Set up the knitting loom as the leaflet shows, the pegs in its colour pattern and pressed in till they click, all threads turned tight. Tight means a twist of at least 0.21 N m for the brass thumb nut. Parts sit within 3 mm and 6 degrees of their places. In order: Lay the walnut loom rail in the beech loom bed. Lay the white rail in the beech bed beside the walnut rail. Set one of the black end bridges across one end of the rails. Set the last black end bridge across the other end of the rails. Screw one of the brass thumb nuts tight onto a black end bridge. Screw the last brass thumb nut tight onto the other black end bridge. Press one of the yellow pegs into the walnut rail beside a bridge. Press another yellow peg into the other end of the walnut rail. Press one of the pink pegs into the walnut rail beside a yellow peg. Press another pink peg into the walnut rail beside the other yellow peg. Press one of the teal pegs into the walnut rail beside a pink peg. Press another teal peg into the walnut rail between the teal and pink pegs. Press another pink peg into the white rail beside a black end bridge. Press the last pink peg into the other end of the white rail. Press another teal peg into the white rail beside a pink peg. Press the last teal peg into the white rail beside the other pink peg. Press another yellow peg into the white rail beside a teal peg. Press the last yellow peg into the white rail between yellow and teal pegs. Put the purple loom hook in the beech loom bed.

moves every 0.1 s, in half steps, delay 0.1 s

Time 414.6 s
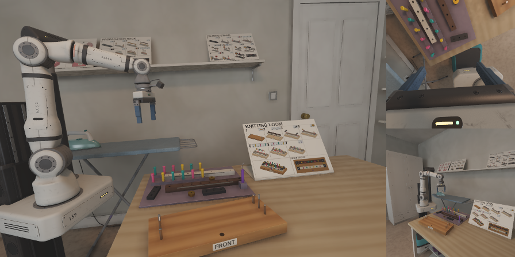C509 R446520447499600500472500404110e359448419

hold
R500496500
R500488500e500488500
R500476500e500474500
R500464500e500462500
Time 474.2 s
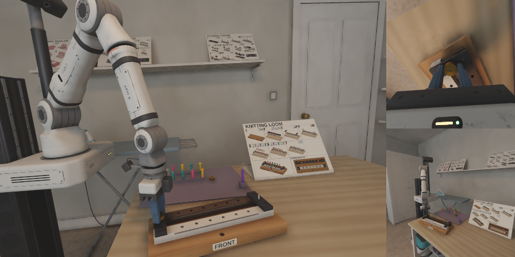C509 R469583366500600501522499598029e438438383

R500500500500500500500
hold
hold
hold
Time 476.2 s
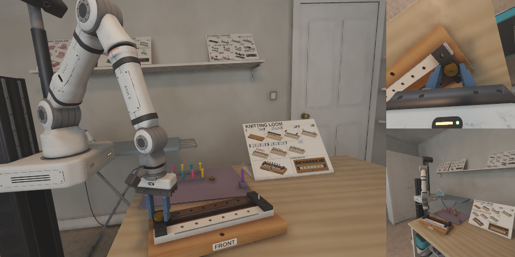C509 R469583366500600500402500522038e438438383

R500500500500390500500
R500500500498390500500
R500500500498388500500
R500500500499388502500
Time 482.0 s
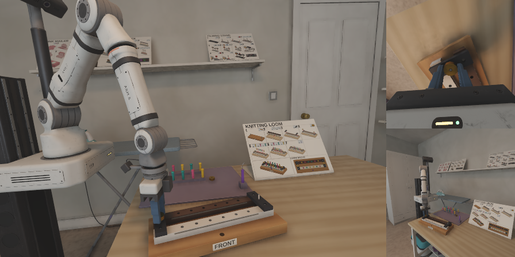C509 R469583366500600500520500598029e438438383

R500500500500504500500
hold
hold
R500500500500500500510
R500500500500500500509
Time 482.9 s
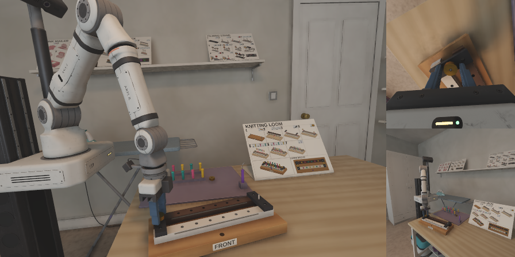C509 R469583366500600500523500597038e438438383

R500500500500456500500
R500500500500428500500
R498500500500406500500
R498500500498394500500
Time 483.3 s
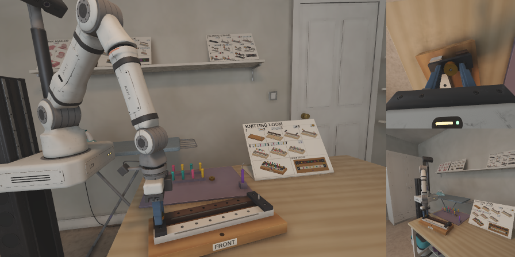C509 R469583366500600500485500599038e438438383

R500500500498390500500
R500500500500388500500
R500500500500388500500
R500500498500390500500
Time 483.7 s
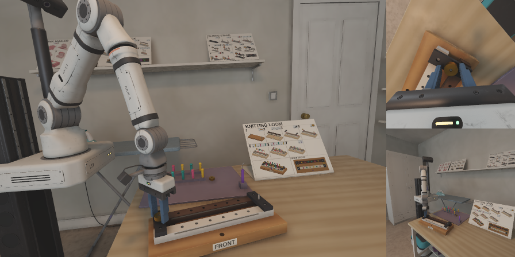C509 R469583366500600500419500558038e438438383

R500498500500390500500
R500500500500390502500
R500500500498390500500
R500500500500388500500
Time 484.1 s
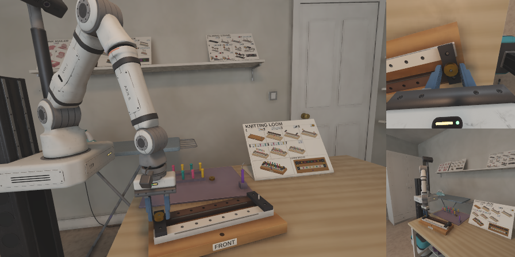C509 R469583366500600500402500482038e438438383

R498498500500388500500
R500500500500390500500
R500500500498390500500
R500500500498390500500
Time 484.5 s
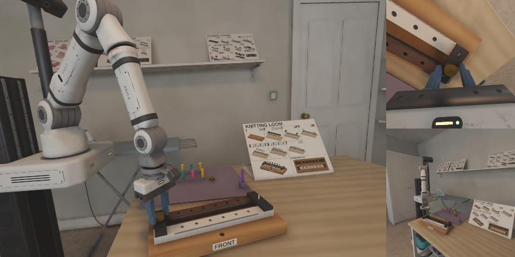C509 R469583366500600500444500417038e438438383

R500498500498388500500
R500500500500388502500
R500500500500390502500
R500500500500390500500
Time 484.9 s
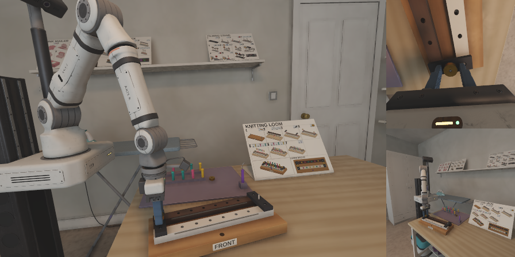C509 R469583366500600500522500402038e438438383

R500498500500390500500
R498500500498390500500
R500500500498388500500
R500500500500388500500
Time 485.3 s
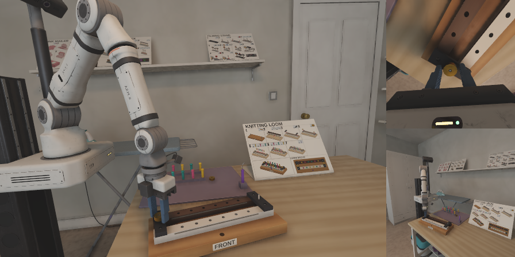C509 R469583366500600500585500447038e438438383

R500500500500390500500
R500500500500408500500
R500500500500430500500
R500498500500458500500
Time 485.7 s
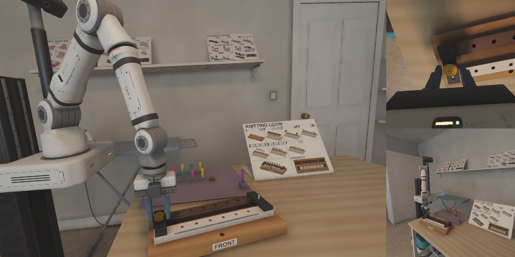C509 R469583366500600500599500516038e438438383

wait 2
R500500500500500500500
hold
R498500500500500500462
R498500500
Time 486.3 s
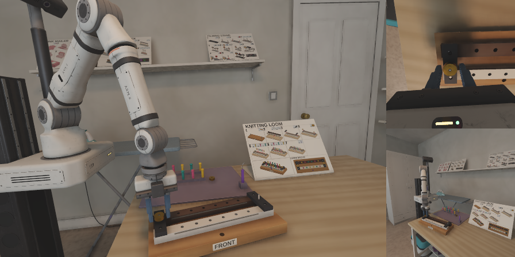C509 R469583366500600500596500529038e438438383

hold
hold
hold
hold
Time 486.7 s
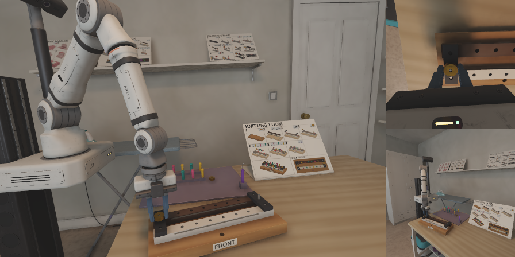C509 R469583366500600500596500529029e438438383

R502500500500502500500
R502500500500518500500
R502500500500542500500
R502500500500572500500
R502500500500596500500
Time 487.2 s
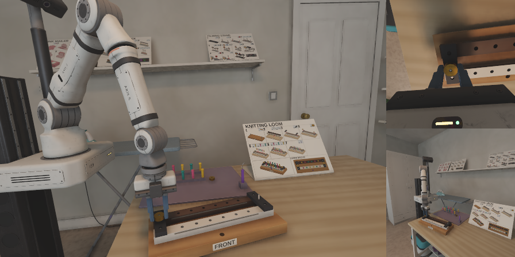C509 R469583366500600500599500515029e438438383

R502500500500608498500
R502500500500612498500
R502500500500612498500
R502500500500612498500
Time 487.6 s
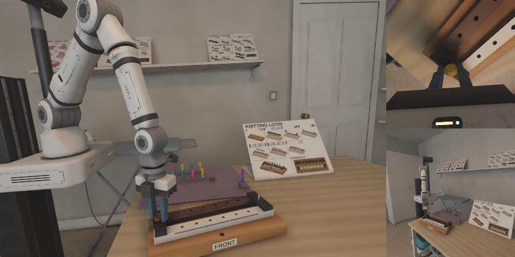C509 R469583366500600500583500445029e438438383

R502500500500612498500
R502500500500610498500
R502500500500610498500
R502500500500610498500
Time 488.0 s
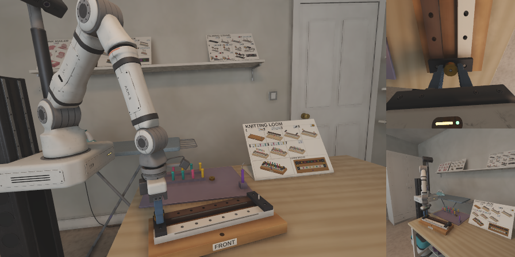C509 R469583366499600500518500402029e438438383

R502500500500612498500
R502500500500612498500
R502500500500610498500
R502500500500610498500
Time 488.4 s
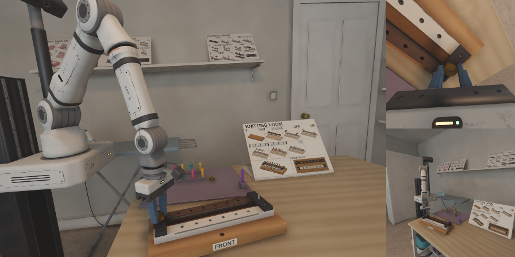C509 R469583366499600500442500419029e438438383

R502500500500612498500
R502500500500612498500
R502500500500610498500
R502500500500610498500
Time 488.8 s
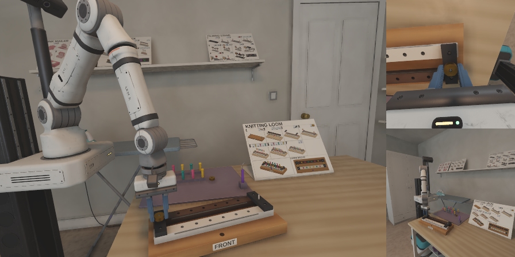C509 R469583366499600500401500485029e438438383

R502500500500612498500
R502500500500612498500
R502500500500612498500
R502500500500610498500
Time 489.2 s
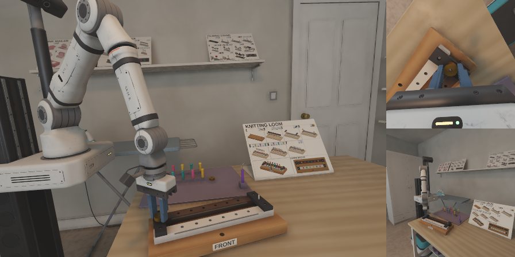C509 R469584366499600500421499561029e438438383

R502500500500610498500
R502500500500610498500
R502500500500594498500
R502500500500572498500
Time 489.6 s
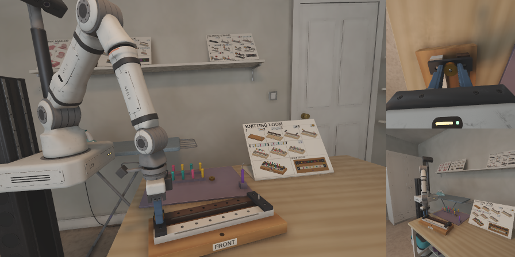C509 R469584366500600500488499599029e438438383

R502500500500542498500
R502500500500518500500
hold
hold
